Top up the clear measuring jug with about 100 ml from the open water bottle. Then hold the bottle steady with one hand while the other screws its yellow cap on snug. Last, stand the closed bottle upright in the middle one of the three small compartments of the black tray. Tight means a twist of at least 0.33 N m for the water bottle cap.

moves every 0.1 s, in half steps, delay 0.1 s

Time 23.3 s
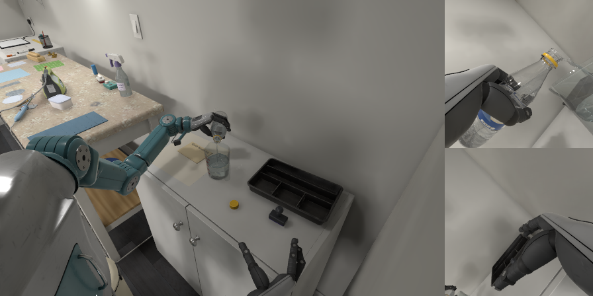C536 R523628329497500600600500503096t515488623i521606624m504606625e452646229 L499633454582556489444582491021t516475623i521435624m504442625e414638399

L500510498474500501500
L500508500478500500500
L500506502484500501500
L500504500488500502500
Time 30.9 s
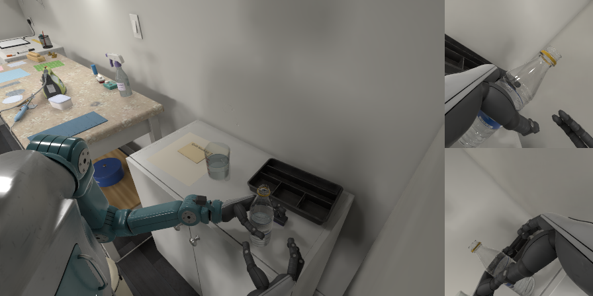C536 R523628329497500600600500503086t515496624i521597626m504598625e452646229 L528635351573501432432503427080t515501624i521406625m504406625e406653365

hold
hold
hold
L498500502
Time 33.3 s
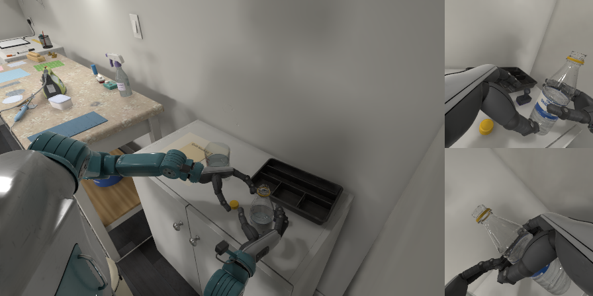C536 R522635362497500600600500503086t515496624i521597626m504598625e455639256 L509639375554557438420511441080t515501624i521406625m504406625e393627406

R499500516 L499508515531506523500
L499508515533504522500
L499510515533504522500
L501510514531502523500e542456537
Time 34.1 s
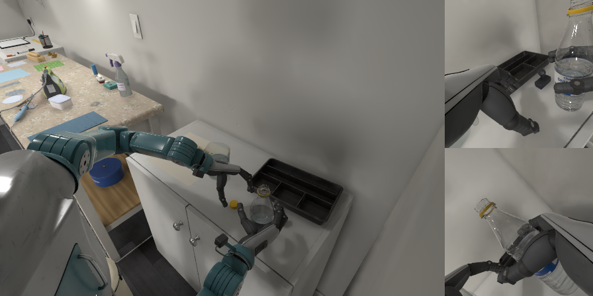C536 R522635364497500600600500503086t515496624i521597626m504598625e455638258 L508644382526592470414507449080t515501624i521406625m504406625e410611420

L501512516529498525500
L501512516529496525500
L499512515527496523500
L500512512525498522500
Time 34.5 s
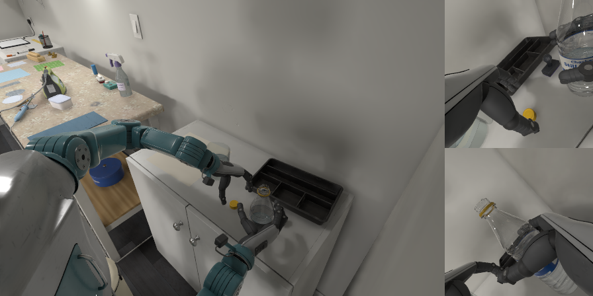C536 R522635364497500600600500503086t515496624i521597626m504598625e455638258 L507647387509599490414503448080t515501624i521406625m504406625e421610420

L500508508518498517500
L501506504511498512500
hold
L500502500502500502500
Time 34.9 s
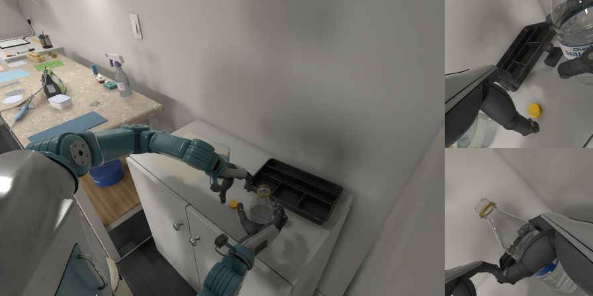C536 R522635364497500600600500503086t515496624i521597626m504598625e455638258 L507649388500600499415500447080t515501624i521406625m504406625e427613418

hold
hold
R500500502500496500500t500504500i500498500m500497500 L500502500t500495500i500504500m500503500
R501502506500492500500t500506500i500496500m500495500 L498508502t500490500i500509500m500509500
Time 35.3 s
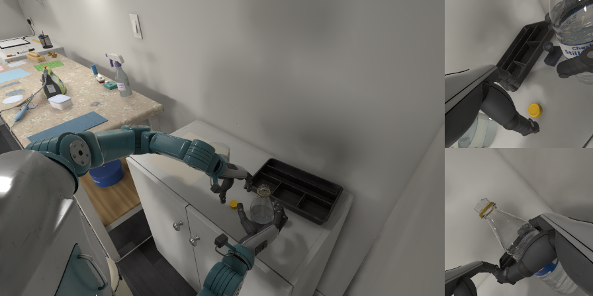C536 R521635364496500600600500504085t515497624i521597626m504597625e456638258 L507649388500600500415500447079t515500624i521406625m504406625e427613418

R503502506500490500500m500495500 L498510502t500486500i500513500m500512500
R503502504500490500500t500505500i500496500m500495500 L498510500t500487500i500513500m500512500
Rt500505500i500496500m500495500 L498512500t500497500i500502500m500501500
Rt500505500i500496500m500495500 L496514501t500489500i500507500m500503500
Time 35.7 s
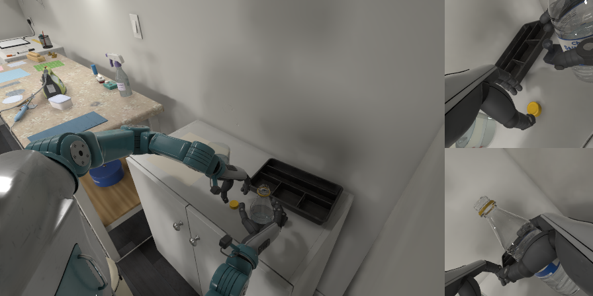C536 R522636365490500600600500510072t515504624i521591626m504591625e462634256 L506651388500600500415500447052t515486624i521420625m504418625e426613418

Rt500505500i500496500m500495500 L496516501t500498500i500503500m500504500
Rt500505500i500496500m500495500 L498518500t500497500m500505500
Rt500505500i500496500m500495500 L500522500t499500500i500501500m500501500
Rt500505500i500496500m500495500 L498520500t500489498i500508499m500502499
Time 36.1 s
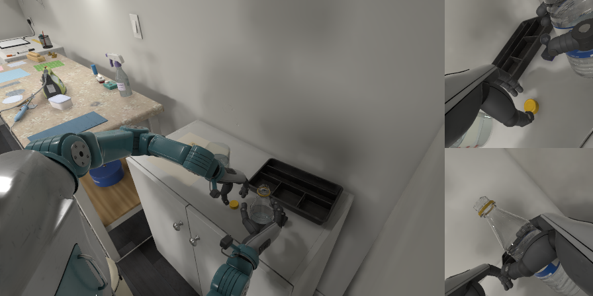C536 R522636365490500599599500510061t515509624i521587626m504585625e462634256 L506655389500600500415500447046t515483624i521423625m504421625e424614417

Rt500504500i500496500m500495500 L498516500t500501500i500501500m500502500
Rt500504500i500496500m500495500 L500514500t500502500i500499500
Rt500504500i500496500m500495500 L500512500t500506501
Rt500504500i500495500m500495500 L500512500
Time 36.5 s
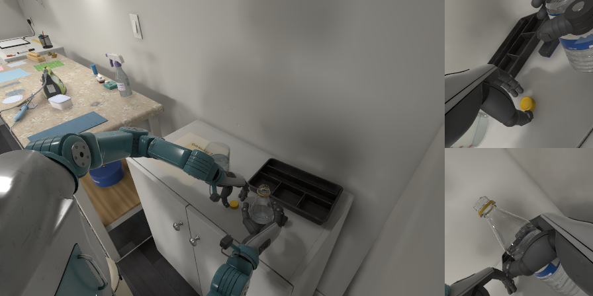C536 R522636365490500599599500510051t515514624i521582626m504579625e462634256 L506658389500600500415500447044t515482624i521424625m504423625e424615417

Rt500504500i500495500m500495500 L500510500
Rt500504500i500495500m500495500 L502508500
Rt500504500i500495500m500495500 L500506498
Rt500504500i500499500m500495500 L500506498
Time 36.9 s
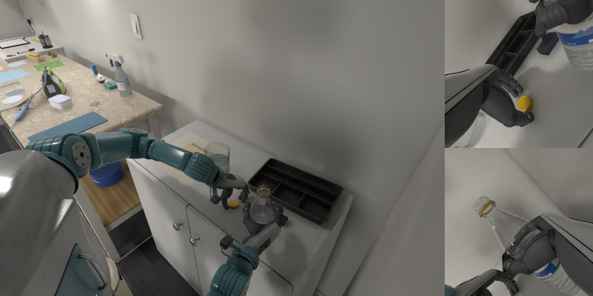C536 R522636365490500599599500510041t515518624i521576626m504573625e462634256 L506660389500600500415500447045t515483624i521423625m504423625e423616417

Rt500498500m500495500
Rt500498500i500501500m500495500 L500508500
R502502502m500495500
R500504502m500495500 Lt501500500
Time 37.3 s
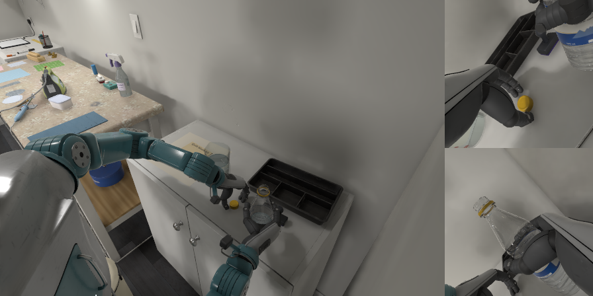C536 R522636365490500599599500510040t515517624i521577626m504567625e462634256 L506660389500600500415500447045t514483624i521424625m504424625e423616417

Rm500495500
Rm500495500 Lm499499500
Rm500495500
Rm500495500 Li501499501
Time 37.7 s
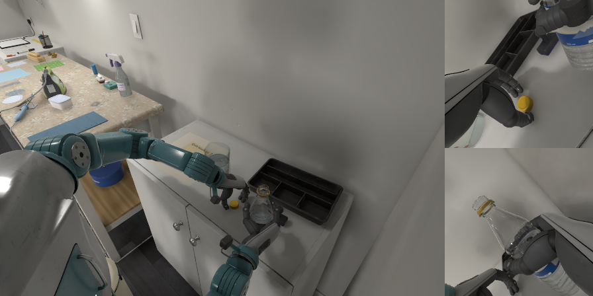C536 R521636365490500599599500510037t515517624i521577626m504561625e462634256 L506660389500600500415500447045t514484624i521424625m504423625e423616417

Rt500501500i500499500m499500500 Lt502499501m500499501
Rt501514498i500491498m500497498 L498506500t501495500i500504500m500504500
Rt502525495i500484497m500494497 L498500498i500505500
Rt502531491i500481495m501490495 L500498498t500495500i500506500m501505500
